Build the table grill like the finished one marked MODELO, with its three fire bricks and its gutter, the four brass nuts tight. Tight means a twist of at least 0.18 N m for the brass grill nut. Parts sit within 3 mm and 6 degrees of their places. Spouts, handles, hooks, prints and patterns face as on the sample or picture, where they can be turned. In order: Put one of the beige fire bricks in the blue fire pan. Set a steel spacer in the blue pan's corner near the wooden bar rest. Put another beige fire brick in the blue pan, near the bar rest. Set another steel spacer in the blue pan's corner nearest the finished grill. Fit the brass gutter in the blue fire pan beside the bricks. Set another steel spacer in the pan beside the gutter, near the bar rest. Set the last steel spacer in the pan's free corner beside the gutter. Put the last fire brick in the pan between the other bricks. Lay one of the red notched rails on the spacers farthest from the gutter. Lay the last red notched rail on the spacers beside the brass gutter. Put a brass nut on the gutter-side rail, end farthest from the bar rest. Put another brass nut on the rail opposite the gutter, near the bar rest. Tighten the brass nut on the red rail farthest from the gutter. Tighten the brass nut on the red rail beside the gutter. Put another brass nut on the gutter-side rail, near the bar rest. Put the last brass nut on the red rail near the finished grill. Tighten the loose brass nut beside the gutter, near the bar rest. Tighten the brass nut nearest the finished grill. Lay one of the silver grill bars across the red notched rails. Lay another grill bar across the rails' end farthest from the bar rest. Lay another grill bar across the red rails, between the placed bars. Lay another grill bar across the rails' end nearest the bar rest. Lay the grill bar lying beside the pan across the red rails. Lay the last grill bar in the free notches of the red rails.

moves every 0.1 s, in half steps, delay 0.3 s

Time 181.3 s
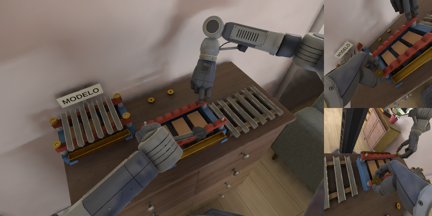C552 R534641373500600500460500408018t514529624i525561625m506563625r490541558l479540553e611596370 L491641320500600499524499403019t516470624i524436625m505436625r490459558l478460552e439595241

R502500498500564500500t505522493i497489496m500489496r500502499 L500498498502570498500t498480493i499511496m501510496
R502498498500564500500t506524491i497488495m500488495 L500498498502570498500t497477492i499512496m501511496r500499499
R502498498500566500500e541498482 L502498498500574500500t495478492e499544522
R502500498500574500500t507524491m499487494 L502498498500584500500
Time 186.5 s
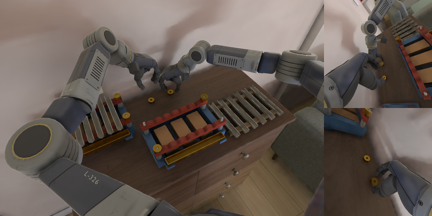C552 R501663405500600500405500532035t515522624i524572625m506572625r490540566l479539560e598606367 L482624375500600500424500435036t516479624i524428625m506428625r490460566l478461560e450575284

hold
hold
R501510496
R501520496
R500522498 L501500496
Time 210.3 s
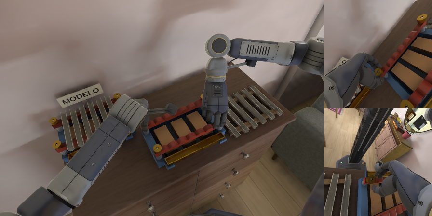C552 R541641346501600500494500400029t515525625i524569625m506569625r490541566l478539559e613598369 L481641344500600500510500401030t515475625i523430625m506429626r491460566l479461560e439591251

R463500519t501501500 L450500477e494494460
R433500506 L484500470
R449500489 L532500482
R489500473 L565500502i500501500
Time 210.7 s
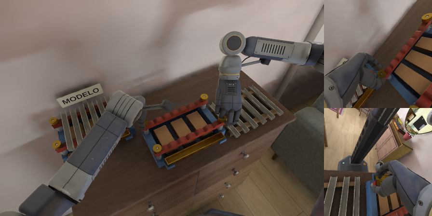C552 R549641349500600500493500400029t515525624i524569625m506570625r490541566l478539559e622598367 L475640346500600500511500401031t516477625i524432625m506431625r491460566l479461560e439591251

R538498476e532504493 L556500516i500504499
R570498491e560502486 L521498525
R553498509e543500489 L470498514e498492500
R513498523t502504499e506496499 L440498495e495490468
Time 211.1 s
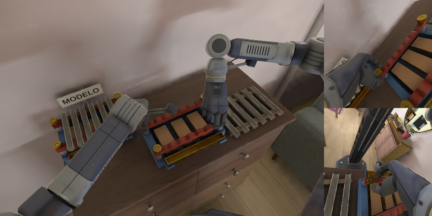C552 R541641346501600500494500400029t515525625i524569625m506569625r490541566l478539559e613598369 L481641344500600500510500401030t515475625i524431626m506429626r491460566l479461560e439592251

R463500521t500501499e463492512 L450500477e494496460
R433500506e437494517 L484502470
R450500487e453498510 L534502483
R489500473 L565500502i500501500
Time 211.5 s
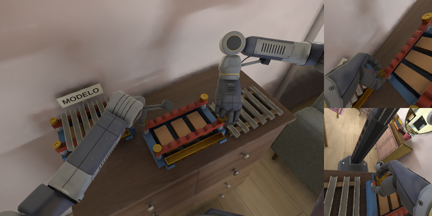C552 R549641349500600500493500400029t515525624i524569625m506570626r490541566l478539559e622598367 L475640346499600500511500401030t516477625i523432625m506431625r491460566l479461560e439591251

R538500476 L555498518i500504500
R568498490 L521496525
R553498509 L470496514
R518500520t503504500 L442498496
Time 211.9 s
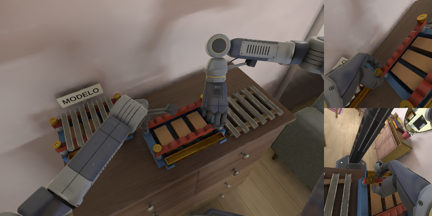C552 R541641346501600500494500400029t515525624i524569625m506569625r490541566l478539559e614597369 L481641344500600500510500401030t515475625i524431625m506429626r491460566l479461560e439592251

R481500510t501501500e482492508 L466500487e496494479
R462500494e467492511 L509502488
R475500493 L522502493
R495498497
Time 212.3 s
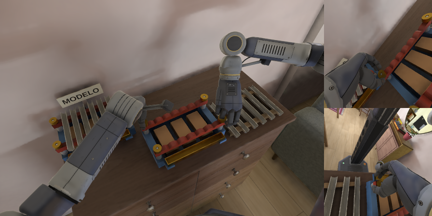C552 R550641348500600500493500400029t515525624i524569625m506569625r490541566l478539559e622599366 L475640346500600500511500401031t516477625i524432625m506431625r491460566l479461560e439592251

hold
hold
hold
R500500498
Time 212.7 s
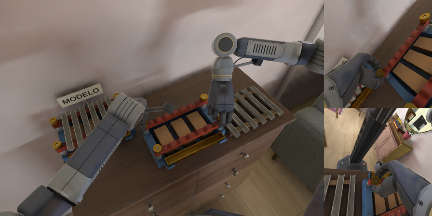C552 R545641348500600500493500400029t515525624i524569625m506569625r490541566l478539559e617598368 L478641345500600500510500401029t515475625i524432625m506431625r491460566l479461560e439591251

hold
hold
R519498488
R534498483 L498498498
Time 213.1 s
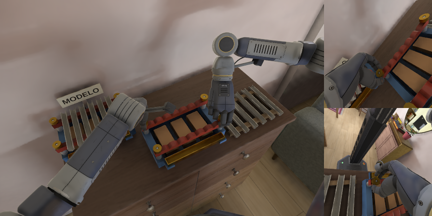C552 R545641348500600500493500400029t515525624i524569625m506569625r490541566l478539559e618598368 L478641345500600500510500401029t515475625i524432625m506431625r491460566l479461560e439591251

R526500502 L483498502
R506500522 L470498506
R467500521 L479500491
R437500507e438486519 L499500475
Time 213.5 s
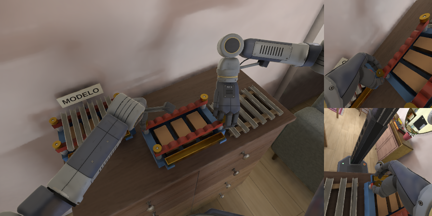C552 R549641346500600500493500400029t515524624i524569625m506569625r490541566l478539559e621598366 L477641345500600500510500401029t515475625i524432625m506431625r491460566l479461560e439591251

R450498487e454492513 L537500481
R486498472e487502501 L560500497
R536500475e533508491 L536500506
R568500490e561506484 L496498509
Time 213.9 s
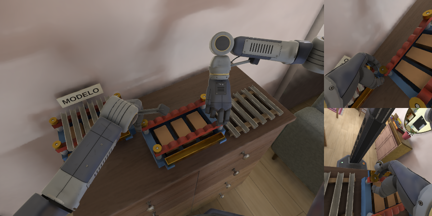C552 R541641349501600500494500400031t515525624i524571626m506569625r490541566l478539559e615597368 L474641343500600500511500401030t515475625i524429626m506431625r491460566l479461560e439591247

R553498509 L487496505
R516498522t502504500
R465500521t500501500 L496500499
R437500509
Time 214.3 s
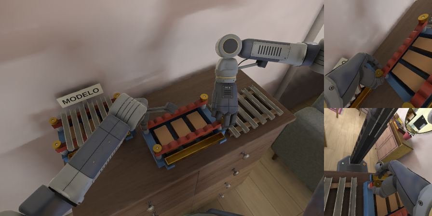C552 R549641346500600500493500400031t514523624i524569625m506569625r490541566l478539559e620598367 L478641345500600500510500401029t515475625i524431626m506431625r491460566l479461560e439591251

R468500495
R511500486
R523498487i500497500 L505498497
hold
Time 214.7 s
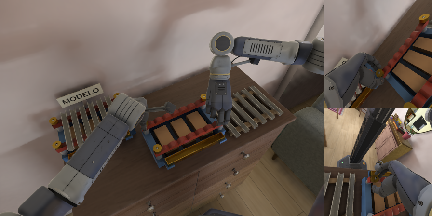C552 R542641349500600500494500400030t515525624i524571626m506569625r490541566l478539559e615598368 L478641345500600500510500401029t515475625i524431626m506431625r491460566l479461560e439591251

hold
R500500498i500501500
Ri500501500
hold
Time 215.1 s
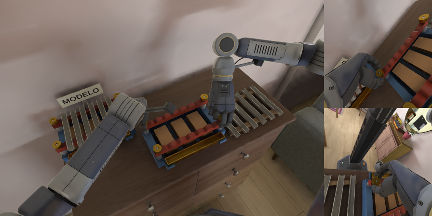C552 R545641347500600500493500400029t515525624i524568626m506569625r490541566l478539559e617598367 L478641345500600500510500401029t515475625i524431626m506431625r491460566l479461560e439591251

Rt500503500i500495500m500496500 Lt500495500i500505500m500504500
R502500498t500504500m500495500e499492504 Lm500505500
Ri500494500m500495500 Lt500495500i500505500
Rt500499500i500494500m500495500 L500500498t500500499i500506500
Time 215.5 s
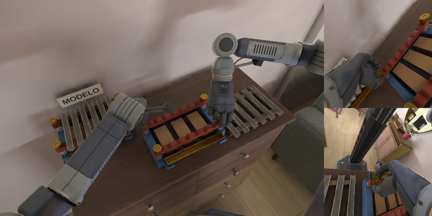C552 R545641347500600500493500400029t515525624i524569626m506569625r490541566l478539559e618599367 L478641345500600500510500401029t515475625i524432626m506431625r491460566l479461560e439591251

Rt501500500i500499500m500499500 Lt501490497i499505498m500504498r500500499l500500499
Rt501511498i499495498m500496498r500500499 Lt502480493i499509496m500509496r500500497l500500497
Rt502522494i498491496m500492496r500500497l501501498 Lt503472490i498512495m500512495
Rt503528490i498487495m499488494l501501497 Li498513496r500500497
Rr500500497 Lt502474491r499500497l501499497
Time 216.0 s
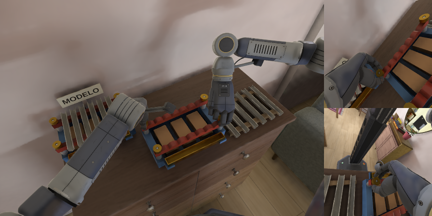C552 R545641347500600500493500400023t515525624i524563626m506564626r490541566l478539559e618598368 L478641345500600500510500401021t515472624i524437626m506435625r491460566l479461560e439592251

Ri498486496m499487495r500500497l501500498
R500498498t502525491r500500497l500500498 Lm499512495r500500497
Rr500500497l500500498 Lr500499497l500500498
R500498498500504500500 L500498498500504500500
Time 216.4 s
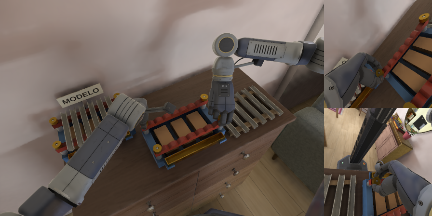C552 R545641348500600500493500400019t516529624i524563625m506563625r490541563l479540557e618598368 L478641345500600500510500401019t516470624i524437625m506436625r490460562l479461556e439592251

R500500498500528500500t501526491r500501497l500501498 L500500498500528500500r500499497l500500498
R500500498502552500500 L500500498500554500500
R500498498502562500500e554514477 L500498498500564500500
R500500500500564502500t504526490r499501498l500501498 L500500498500566500500r499499499l500499499
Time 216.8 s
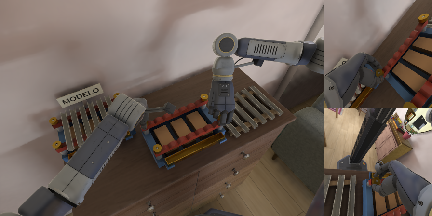C552 R545641348500600500493500400019t516529624i524562626m506563625r490541560l479540555e618598368 L478641345500600500510500400019t516470624i524437625m506436625r490459559l479460554e439592251

R500500500500564502500e553512471 L500500498500568500500
R500498500500566500500 L500500498500568500500
R500498500500566500500t508526491r500501499 L500500498500568500500t499475490r500499499l500499499
R500498500502564500500e546506469 L502500498500570500500e509512543
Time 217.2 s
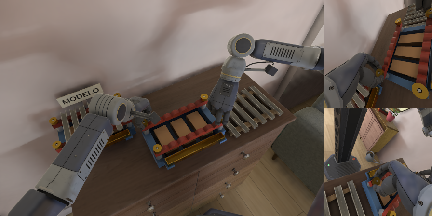C552 R545641347500600500451500413019t512529624i524561625m506564625r490542557l478541552e630601362 L478641345500600500465500406018t517470624i524437625m505436625r490459557l479460552e439591249

R498498500502564500500 L502500498502570500500
R498498500502566500500t511525491i496488495m500486493 L502500498502568500500t496475491i498514495m501510496
R500498500502566500500 L502500498500568500500e515492563
R500498502500566500500 L502500498500568500500t493476491m501509496
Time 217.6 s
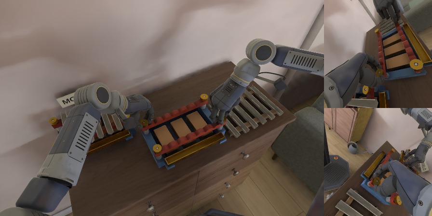C552 R546641347500600500419500442017t509530623i525561625m506564625r490542556l478541551e641603355 L478641345500600499428500431018t519470624i524436626m505437625r490458556l478458551e440594255

R499498504500566500500t514525491m500485493 L500500498500568500500t491475490
R499498504502562500500 L500500498500570502500e526480569
R501498504502540500500t517525491i497490496m499484493 L503500497498570502500
R502498502502516500500 L501500494498570502500
